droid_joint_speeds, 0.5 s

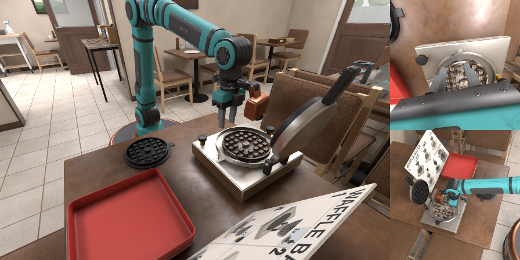R joints -11 9 98 0 73 1, 728 124 881, 0 0 -100, -17 99 0, 42. Camera 1151 -236 1200, -74 40 -54, 49 87 -2

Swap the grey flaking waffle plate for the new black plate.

[-0.25, 0.19, -0.25, -0.01, 0.06, -0.01, 0.62]
